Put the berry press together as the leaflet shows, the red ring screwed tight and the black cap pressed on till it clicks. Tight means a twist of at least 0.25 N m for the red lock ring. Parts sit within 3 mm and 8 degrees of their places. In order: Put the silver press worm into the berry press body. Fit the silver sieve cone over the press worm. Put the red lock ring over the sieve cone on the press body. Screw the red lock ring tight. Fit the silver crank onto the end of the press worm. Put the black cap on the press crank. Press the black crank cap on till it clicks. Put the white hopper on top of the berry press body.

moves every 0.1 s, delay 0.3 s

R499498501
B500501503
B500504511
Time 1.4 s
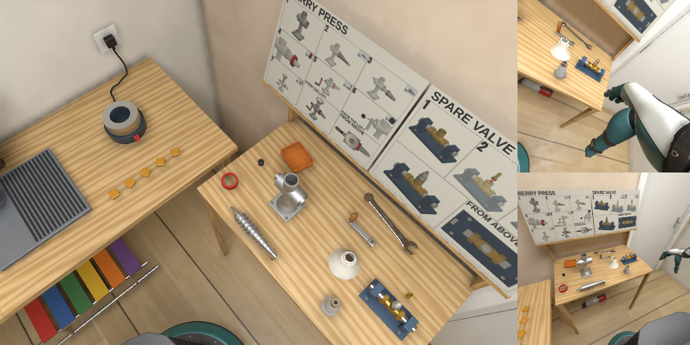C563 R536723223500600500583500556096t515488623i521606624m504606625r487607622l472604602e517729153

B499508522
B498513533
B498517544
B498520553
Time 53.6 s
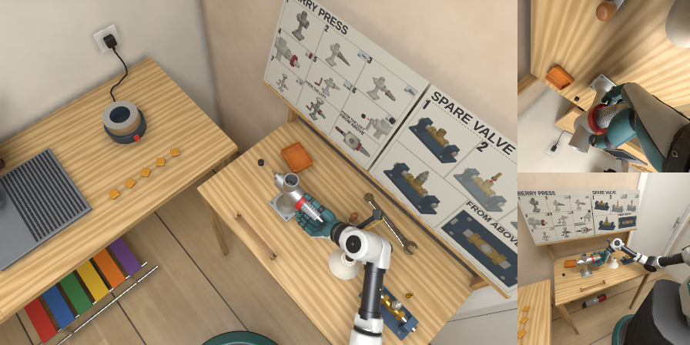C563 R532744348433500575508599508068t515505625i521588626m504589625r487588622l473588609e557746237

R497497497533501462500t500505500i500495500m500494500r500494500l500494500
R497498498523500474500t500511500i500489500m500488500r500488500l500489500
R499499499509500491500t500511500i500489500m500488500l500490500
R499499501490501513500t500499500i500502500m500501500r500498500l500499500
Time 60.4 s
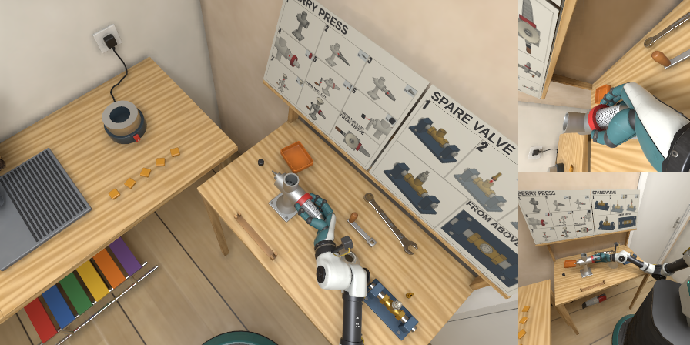C563 R532744347434501575568545558052t515514625i522580625m504581626r487575622l473575609e550756220

R499500499463499542500
R499500498464499541500
R499500498465499541500
R498500498464500541500
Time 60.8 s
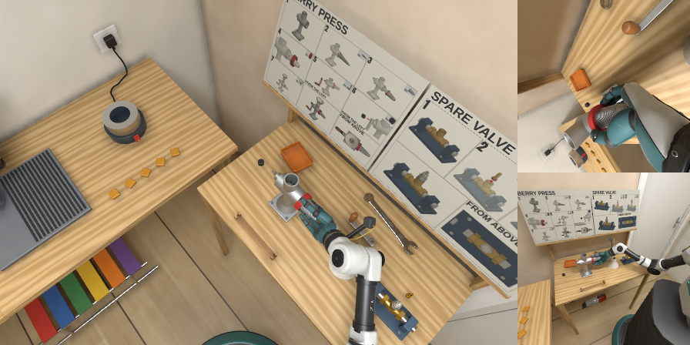C563 R533744348434500575526594523052t516514625i522580625m505581626r487575622l473575609e556750230

R498500497464500541500
R498499497467499539500t499514498i499491499m500494499
R498499497478499527500t500505500i500497500m500498500
R498498498492500510500t500499500i500501500m500501500r500501500l500501500
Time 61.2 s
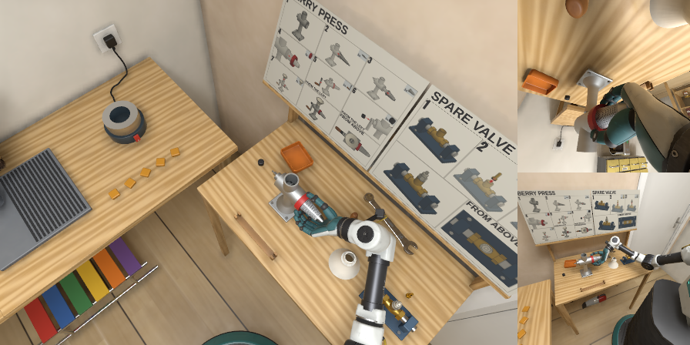C563 R532745348434499575468591473052t516514625i522580625m505581626r487575622l473575609e558743242

R499497498511500487500t500497500i500503500m500503500r500504500l500504500
R499496499527500469500t500496500i500505500m500505500r500506500l500506500
R500497499535500460500t499492500i499508500m500507500r500512500l501511500
R500497500536500458500t499494500i499505500m500504500
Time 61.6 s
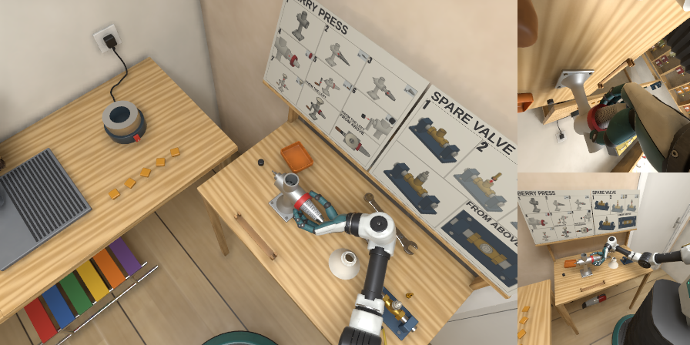C563 R532745347434498575444568452055t517512625i522581626m505582626r487575622l472576609e557739249

R500497500536500458500t499498500i499502500
R499496500536500459500m499499500
R498496499536500459500
R498496498536501459500
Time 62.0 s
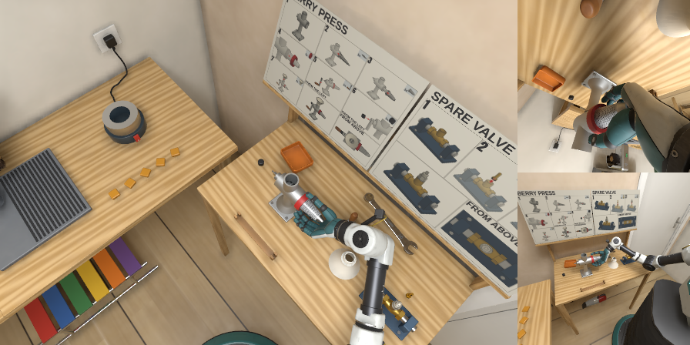C563 R532745347433500574494600495069t516505625i521588626m505589626r487587622l473588609e558744240

R498496498536501459500
R497497498534500462500t499504500i500495500m500494500r500494500l499496500
R497498498523500474500t499510500i500489500m500488500r500488500l499495500
R499499499509501490500t500510500i500489500l499495500
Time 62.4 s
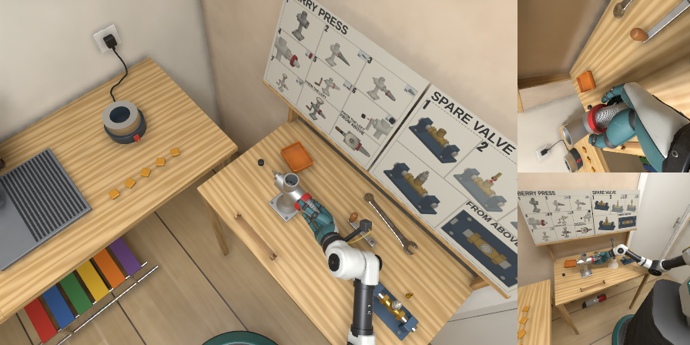C563 R532744347433501575549576543067t516506625i521588626m504588626r487588622l473588609e555751228

R499499500490501512500t500499500i500501500m501499499r500496500l500496500
R499499501474501531500t500501499i500499499m501499498
R499499500466500540500t501510499i500496499m500497498
R500500500464500542500t501516498i499491499m500494499
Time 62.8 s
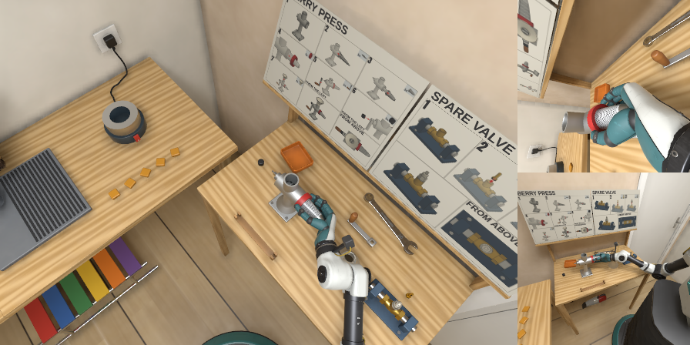C563 R532744347434502575567546558054t515512625i521581626m503582627r487577622l472582609e551756220

R499501499463499542500m500494499
R499501499464499541500t501517498i499487499m500490499r500496500l500496500
R499501498463499541500
R498500498464499540500t499518497l500496500
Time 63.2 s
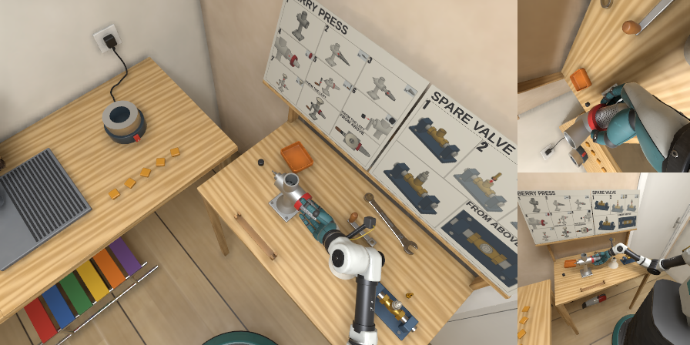C563 R532744348434499575526594524053t515514624i521581625m504583625r487578622l473580609e556750230

R497500498465500540500i499489499
R497499498467500539500t499514498i499492499m500494499
R497498498478500526500t500505500i500497500m500498500l500501500
Rt500499500i500501500m500501500r500501500l500502500
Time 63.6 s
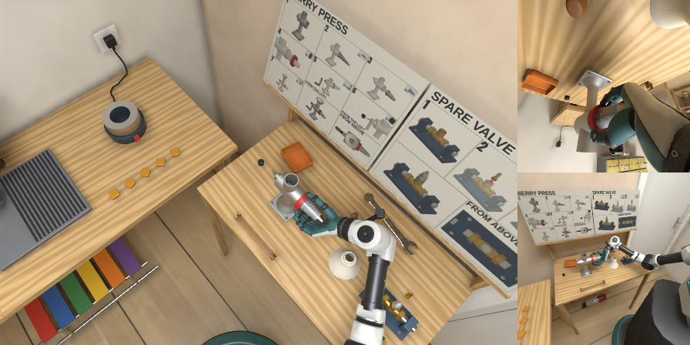C563 R533745348434499575468591473052t516513625i522580625m504581626r487574622l473576609e558743242

R499497499511500487500t500497500i500503500m500503500r500504500l500505500
R499496499527500469500t500496500i500505500m500505500r500506500l500506500
R500496499535500460500t499494500i499507500m500507500r500513500l500512500
R500497500536500458500i499505500m500504500l500509500
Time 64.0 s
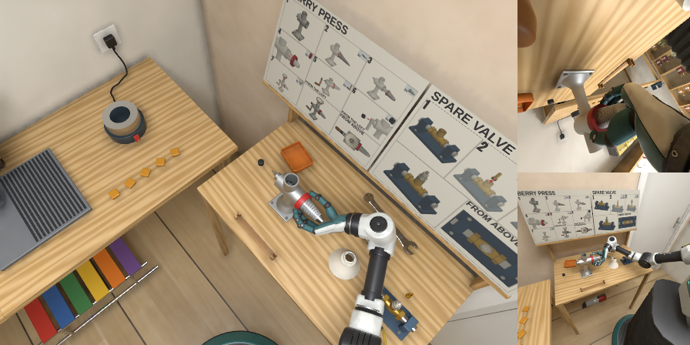C563 R532745347434499575444568453055t517511625i522581626m504582626r487574622l473577609e556739249

R500497500536500458500t499498500
R499496499535500459500m500499500l500501500
R499496499535500459500
R498496498536500459500
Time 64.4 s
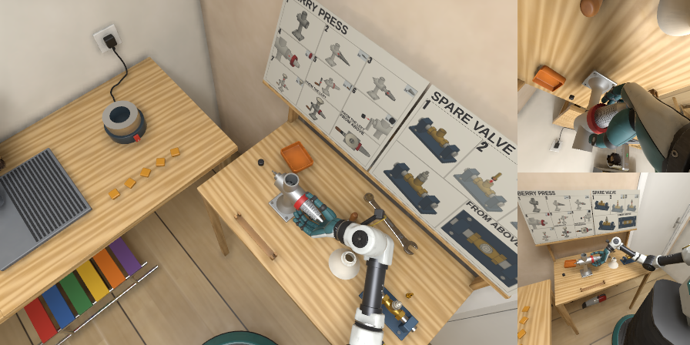C563 R532745347434499575494600496068t516506625i521588626m504589626r487587622l472589609e558745240

R498496498536500459500
R497497498534501461500t500505500i500495500m500494500r500494500l500496500
R498498498523501474500t500511500i500489500m500488500r500488500l500489500
Rt500511500i500489500r500489500
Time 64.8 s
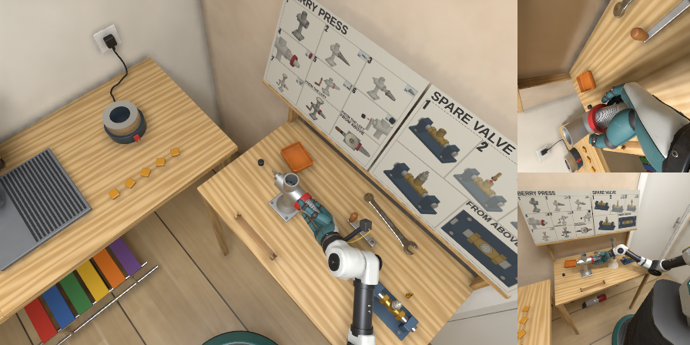C563 R532744347433501574549576543067t515506625i521588626m504588626r487588622l472590609e555751228

R499499500490500513500t500499500i500501500m501500499r500498500l500498498
R499499501474500532500t500504500i500500499m501500499l500503499
R499500501465500541500t501512499i500496500m501498499
R500501500463500542500t501515498i500493500m500495499
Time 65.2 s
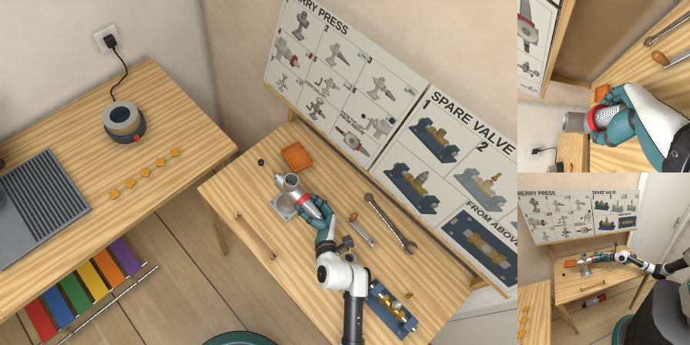C563 R532744347434502575567545558054t515513625i521581626m503582626r487577622l472579609e551756220

R500501499463500541500
R499501499464499541500t501518497i499488499m500489499r500495500l500495500
R499501499464499541500
R498501499464499541500t499518497l500496500
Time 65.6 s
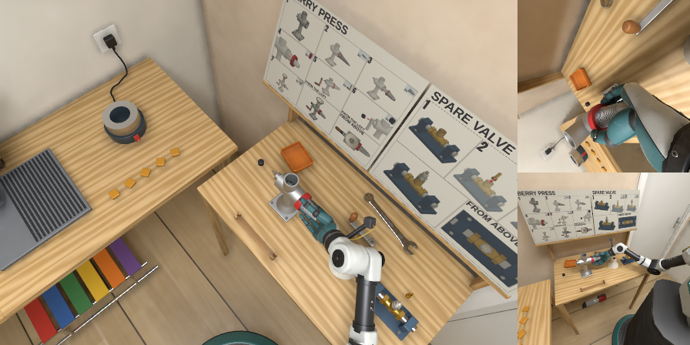C563 R532744347434499575526594523053t516515625i521582626m504584626r487580622l473582609e556750230

R497500498464499540500i500490499
R497500498467500538500t499514498i500493499m500494499
R497499498478500526500t500505500i500498500m500498500
R498498498491500510500t500499500i499502500m500501500r500502500l500502500
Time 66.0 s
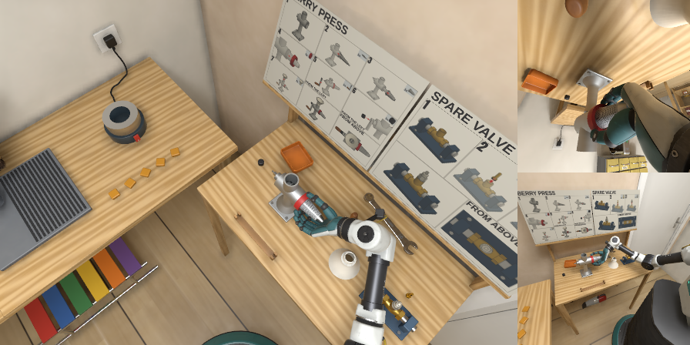C563 R532745348434499575467590472052t516514625i521580626m504582626r487575622l472577609e558743242

R499497499511500487500t501498500i499504500m500504500r500504500l500504500
R499496500527500469500t500496500i500506500m500506500r500506500l500506500
R500496499535500460500t499493500i500506500m500506500r500511500l500511500
R500496499536500458500t499495500i500504500m500502500
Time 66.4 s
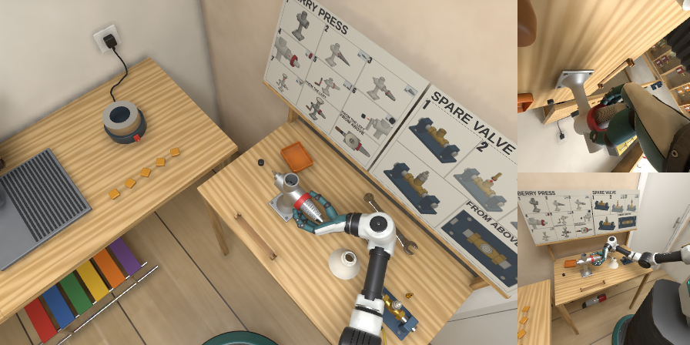C563 R532745347434499575444568452055t517512625i521582626m504583626r487576622l472578609e556739249

R500497500536500458500m500500499
R499496500536500459500t499500500
R498496499535500460500
R498496498535500459500i500499500
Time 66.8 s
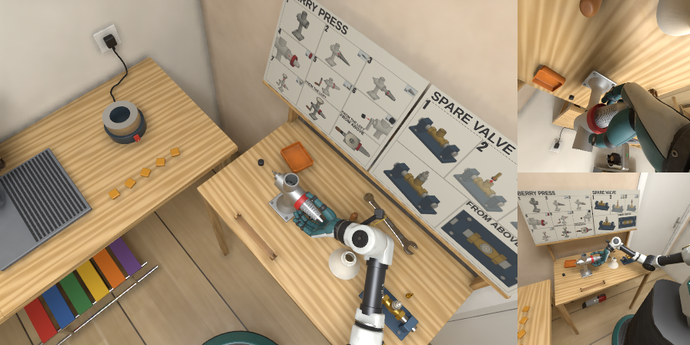C563 R532745347434499575494600495067t516506625i521588626m504588626r487587622l472590609e558744240

R498496498536500459500
R498497498534500462500t500505500i500496500m500494500r500494500l500495500
R498498498523501474500t500511500i500490500m500488500r500488500l500489500
R498499499511501488500i500490500l500490500
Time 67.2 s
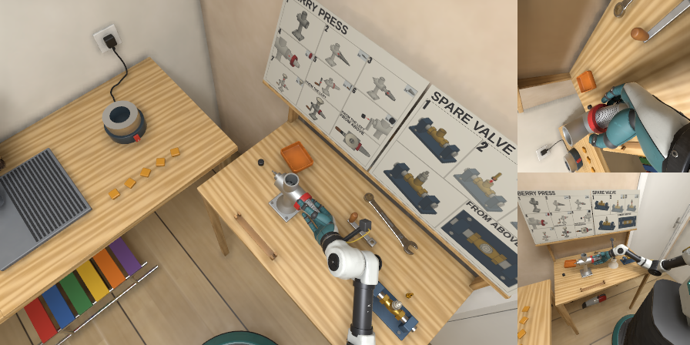C563 R532744347433501574549576543067t515506625i521588626m504588625r487588622l472590609e555751228

R498498500504501496500t500499500i500502500m500500499r500498500l500499500
R498498499t500503499i500501499m500500499
Rt500512498i500497499m500498499
Rt501516498i500493499m500495499
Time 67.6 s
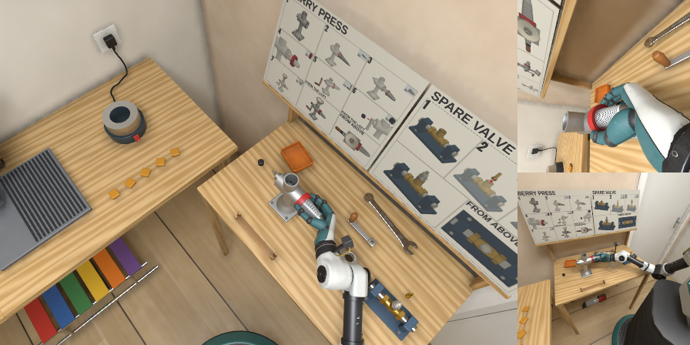C563 R532744347434502575569542560054t515513625i521581626m504582626r487577622l472579609e550756220

Rt501513499
R500499500492500510500t501517498i500489499m500489499r500495500l500495500
R501501502478500526500
R501501502468500538500i499489499l500496500
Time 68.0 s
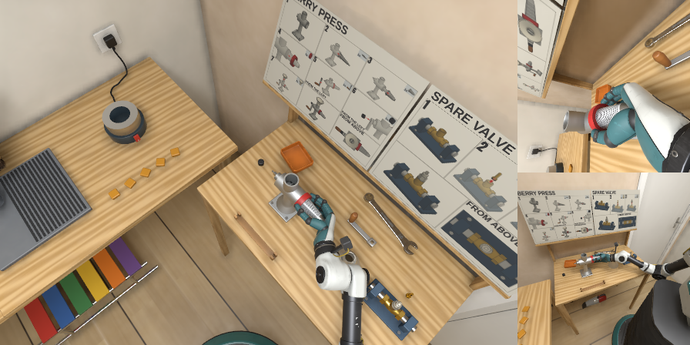C563 R532743347434501575569541560053t515515624i521582625m504584625r487579622l472582610e550756220

R500501501464500541500t501518497
R499501501463500541500r500497499
R499501500463499541500
R498501500464499541500
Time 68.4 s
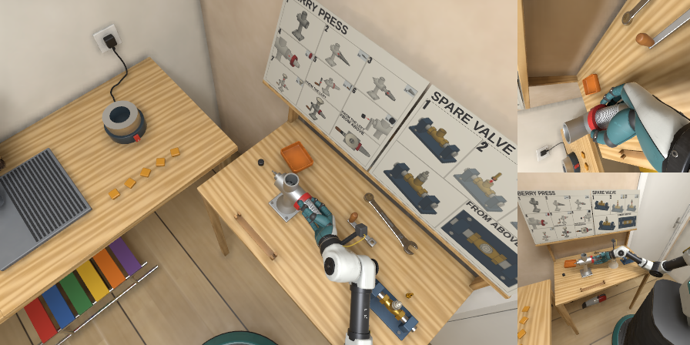C563 R532744347434500575545580540052t516514625i521580625m503582625r487575622l472577610e554753226

R498501500464499541500t500520497r501499500
R498501499464500541500
R497500499464500541500
R497500499471500534500t500510499i500496500m500496500r500499500
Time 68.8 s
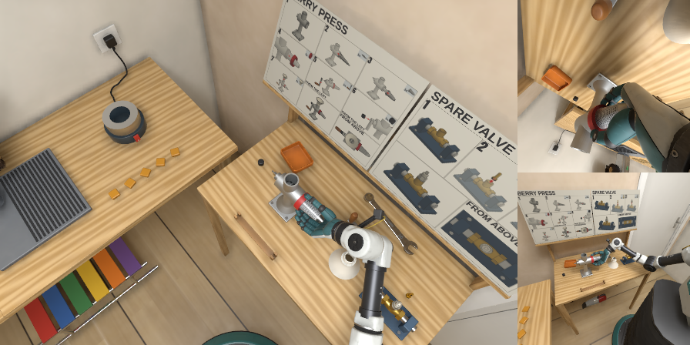C563 R533745348434499575489599491052t516514625i521580625m503581625r487574621l472577610e558746238

R497499499484500520500t501500500i500499500m500499500
R498498499502500499500t500498500i500502500m500502500r500502500l500502500
R499497500520500477500t500496500i500504500m500504500r500504500l500505500
R500496500531500463500t499493500i500507500m500507500r500513500l500511500
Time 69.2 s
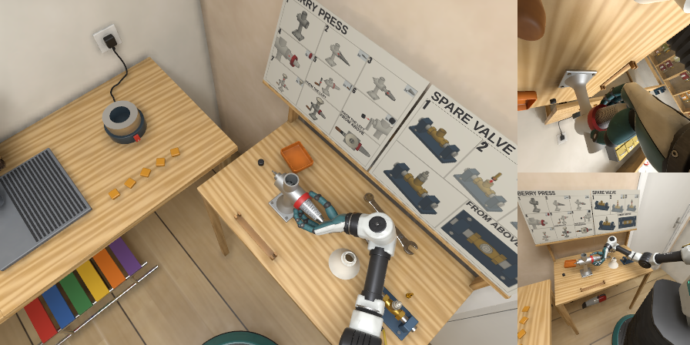C563 R532746348434499575444567452053t516513625i521580625m503582626r487574621l472577610e557739249

R500496500535500459500i500506500m500504500r500512500
R499496499536500458500t499497500i500503500l500505499
R499496499536500458500l500502499
R499496499536500459500m501500500
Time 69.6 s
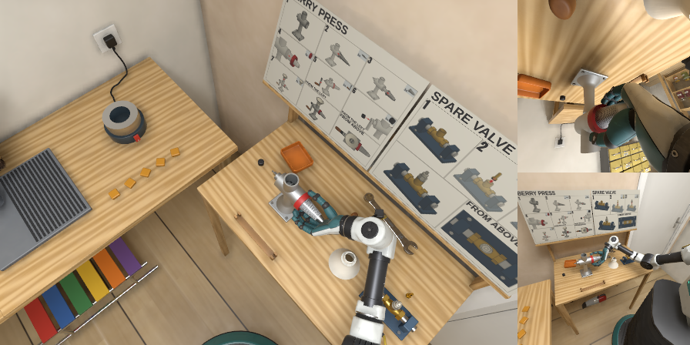C563 R532745348434499575471592475064t516507625i521586625m503587626r487583622l472587610e557742245

R498496499536500459500
R498497498536500459500
R497497498536500459500
R497498498529501467500t500511500i500488500m500488500r500488500l500493499
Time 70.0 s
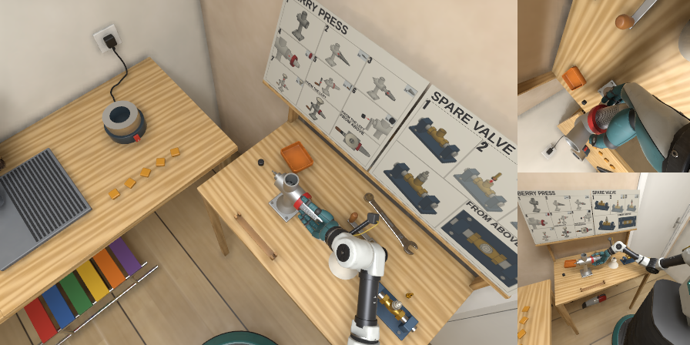C563 R532744348434500575530592526067t515506625i521588625m504588626r487588621l473586610e556749233

R498498498517501481500
R499499499499501502500t500510500i500494500m500494500r500494500l500493499
R500499501481500523500t500501500m500498499r500497500
R500500501469500537500t501509499i499495499m500496498
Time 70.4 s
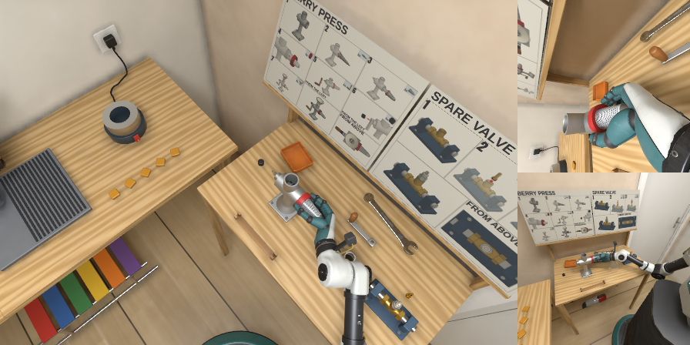C563 R532744347434501575567546558056t515511625i521581626m504582626r487581622l473582610e551755222

R500500500464500541500t502516498i499492499m500494498
R499500500463500542500t502518498i499491499
R499501500463500542500t502519497i500489499m500492499r500497500l500497500
R499501499463499542500t501519497m500491499
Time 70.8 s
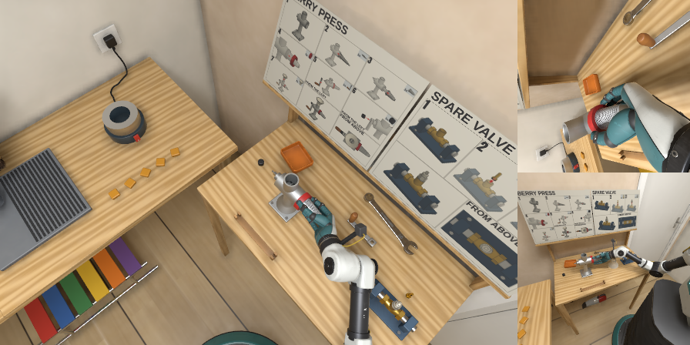C563 R532744348434500575545580540053t515512625i521580625m504582625r487576622l473578609e553753226

R499501499464499541500
R499500499464499541500
R498500498464500541500r500498499
R498499498471500533500t501510499i499495499m500496499r500499500
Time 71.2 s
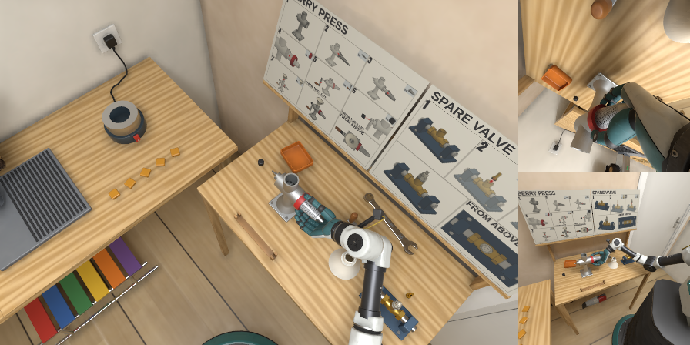C563 R532745348434499575488599491052t515513624i522579625m504581626r487574622l473576609e557746238

R498499499484500519500t500499500i500499500m500499500r500501500
R499498499502500498500t500498500i500502500m500502500r500503500l500502500
R500497500520500477500t500496500i500504500m500504500r500505500l500505500
R500496500531500463500t500493500i500508500m500507500r500513500l500512500
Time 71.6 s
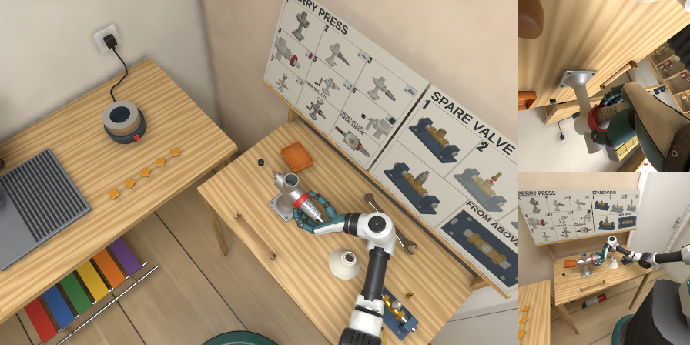C563 R532746348434499575444567452053t515513624i521580625m504582626r487574622l473575609e557739249

R499496500536500458500t500495500l501509500
R499496499536500459500m500502500
R499496499536500459500i499500500l500502500
R499496499535500459500m500499499
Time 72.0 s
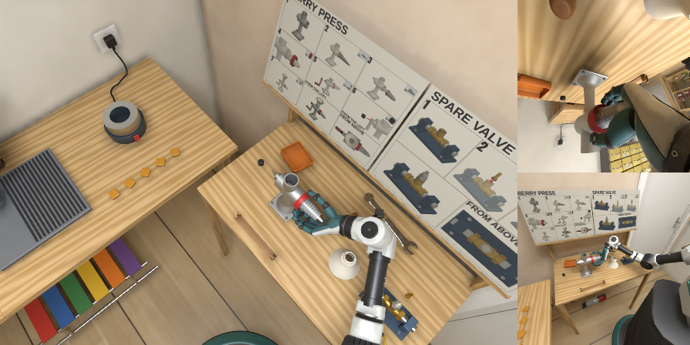C563 R532745348434499575471593476065t515507624i521586626m504587626r487583622l473585610e557742245

R498496499536500458500i500499500l499502499
R498496498536500459500
R497497498536500459500
R498498498529501467500t500512500i500489500m500488500r500488500l499492499
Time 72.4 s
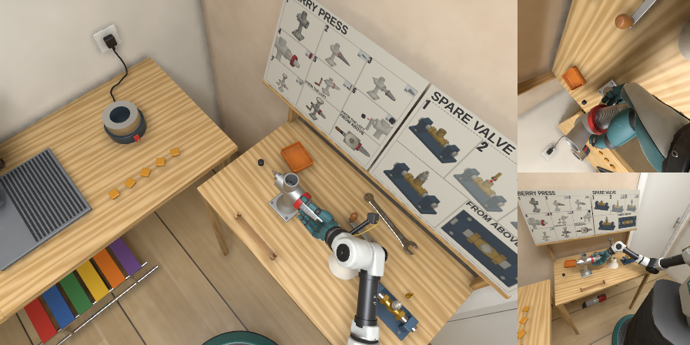C563 R532744348434500575529592526067t515506624i521588625m504588625r487588622l473589609e556749233

R498499498517501481500i500488500
R499499499499501501500t500505500i500494500m500494500r500495500l500497499
R499499501481500523500t500502500i500501500m500501500r500501500l500501499
R499500501469500537500t500510499i499498499m500499499
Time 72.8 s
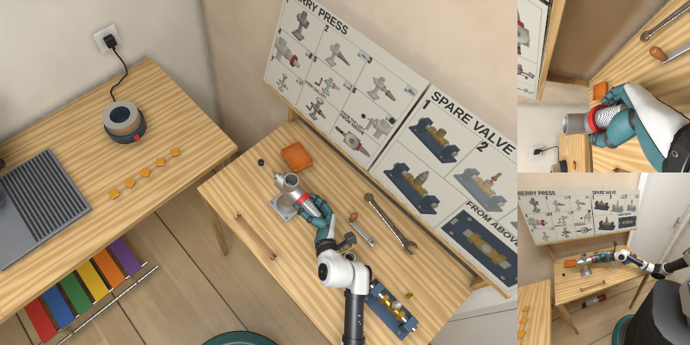C563 R532744347434501575567547558055t515511625i521581626m504582625r487581622l473581610e551755222

R499500501464500542500t501517498i499494499m500497499
R500501500463500542500m500495499
R500501500463500542500t501518497i500489499m501491499r500495500l500496500
R499502500463499541500i500488499m501490499
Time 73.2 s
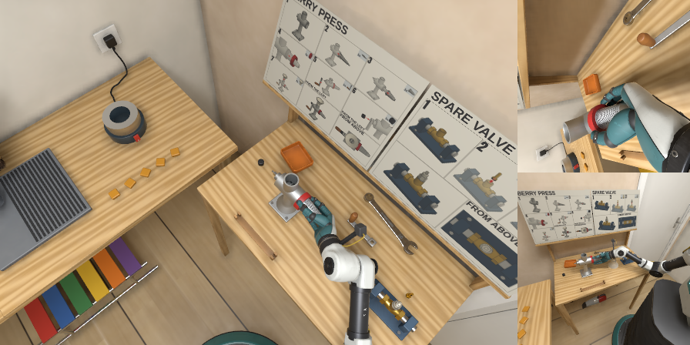C563 R532744348434500575546579540054t515513624i521581625m504583625r487579622l473580609e553753226

R499501499463499541500t501518497
R498501499464499541500t502519497i499490499m500492499
R498500498465500541500
R498499498472500533500t501510499i500495499m500496499
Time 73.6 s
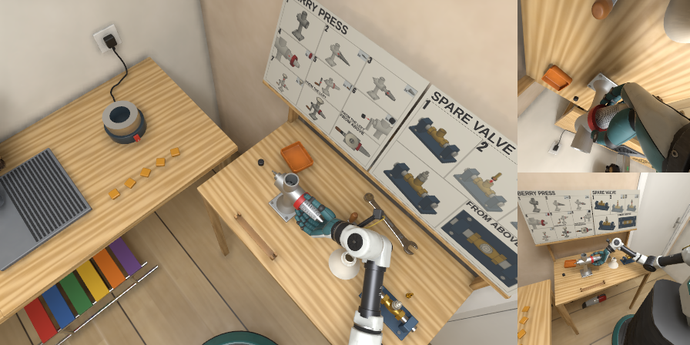C563 R532745348434500575489599491052t515513624i522579625m504582625r487575622l472577609e557746238

R498498499483500520500t500499500i501500500m501500500
R498498499501500499500t500497500i500502500m500502500r500502500l500503500
R499497499520500477500t500496500i500504500m500504500r500505500l500505500
R500497500532500463500t500493500i499507500m500507500r500513500l500512500
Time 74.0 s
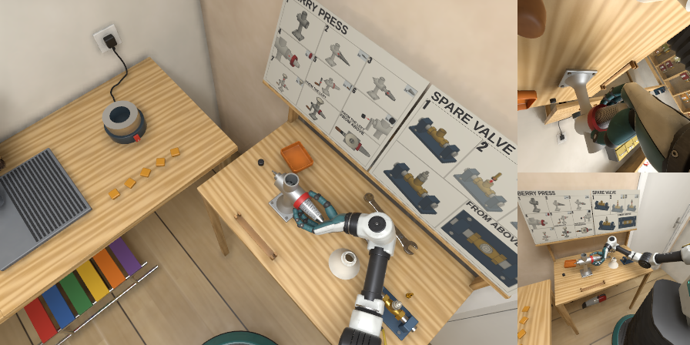C563 R532746348434499575444568452053t515513624i522580625m504582626r487575622l472577609e556739249

R500496500536500459500t500495500m500504500l500511500
R499496500536500458500
R499496499535500458500
R499496499535500459500
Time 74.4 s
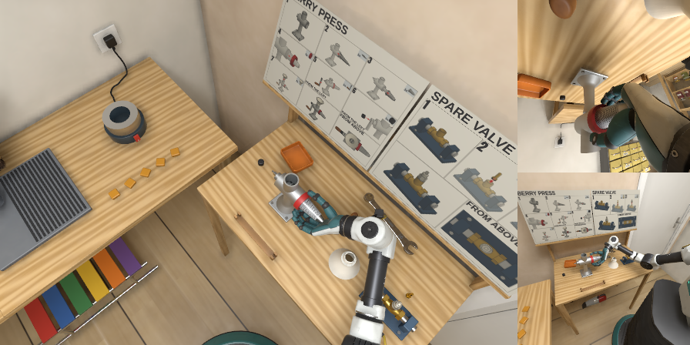C563 R532745348434499575471593476065t515507624i522586625m504588626r487584622l472587609e557742245

R499496498536500459500
R498496498536500460500
R497497498536500460500
R497498498529501467500t500513500i500488500m500488500r500488500l500488500
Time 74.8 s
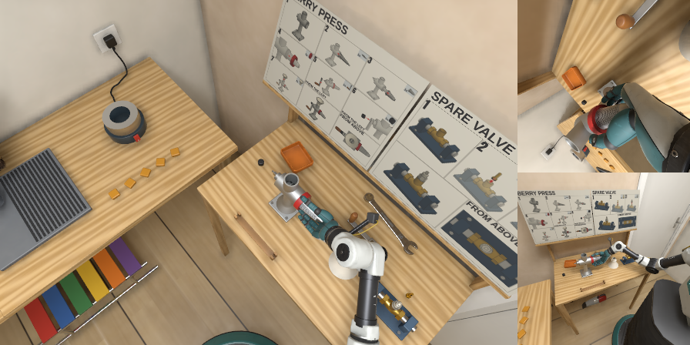C563 R532744348433501575530592526067t515506624i521588625m504588626r487588622l472590609e556749233

R498499498516501481500
R499499499507501493500t500502500i500498500m500497500r500495500l500496499
Rt500504500i500501500m500500499l500502500
Rt500512499i500497500m500499499
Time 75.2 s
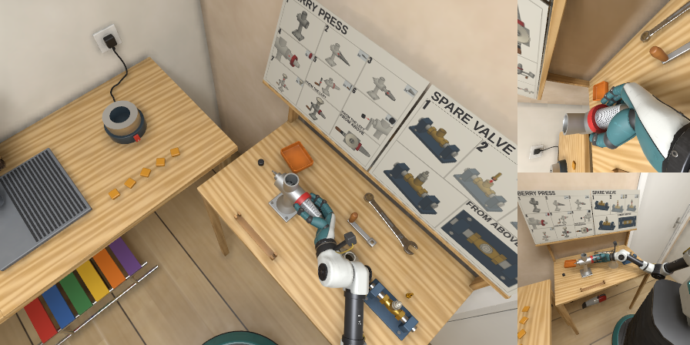C563 R532744347434502575567546558055t515512625i521582626m504583626r487581622l473582610e551755222

Rt500519497i499493499m500497498
R499499500m500496499
R499499500497500503500t501519497i500490499m500491499r501496500l500496500
R500500501485500516500i500489499
